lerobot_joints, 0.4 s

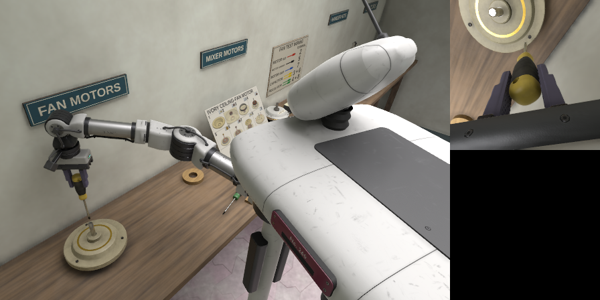R joints -26 101 -86 47 -84 101 -84, 669 517 243, -2 -1 -100, 37 93 -1, 33. Torso joints 648. Base. Camera -200 433 919, 73 -38 -57, -43 -90 5
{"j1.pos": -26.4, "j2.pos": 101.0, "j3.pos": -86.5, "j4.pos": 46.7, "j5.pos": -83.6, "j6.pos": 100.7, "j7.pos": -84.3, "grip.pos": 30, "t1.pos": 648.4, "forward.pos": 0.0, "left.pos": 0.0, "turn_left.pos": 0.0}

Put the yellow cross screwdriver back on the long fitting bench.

{"j1.pos": -11.2, "j2.pos": 100.7, "j3.pos": -82.2, "j4.pos": 63.3, "j5.pos": -78.6, "j6.pos": 100.0, "j7.pos": -64.2, "grip.pos": 21, "t1.pos": 648.5, "forward.pos": 0.0, "left.pos": 0.0, "turn_left.pos": 0.0}
